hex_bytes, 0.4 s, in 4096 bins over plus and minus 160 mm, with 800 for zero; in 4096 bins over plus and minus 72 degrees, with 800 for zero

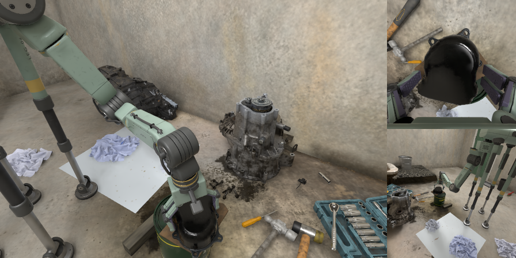R -22 514 371, 10 99 3, -94 10 -31, 120. Camera 747, -2 53 85, 100 5 0

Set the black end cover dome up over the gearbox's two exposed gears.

7FB801889800800800001
